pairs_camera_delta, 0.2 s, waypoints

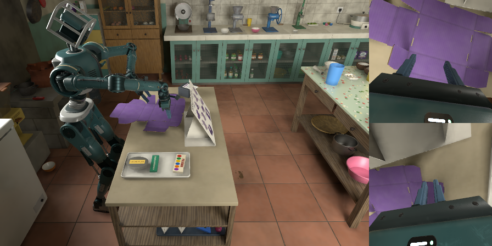R -97 -48 1607, 19 80 57, -2 58 -81, 16. L -271 -188 1877, 56 70 45, -7 58 -81, 70. Base. Camera 980, -1 -83 -55

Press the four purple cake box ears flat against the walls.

R: position x=-24 y=+4 z=-10 rotation rx=+2.3 ry=+0.7 rz=-0.5 grip=-16 | L: position x=+48 y=+0 z=+18 rotation rx=+0.3 ry=-4.7 rz=+9.6 | base forward=+0 left=+0 turn_left=+0.0
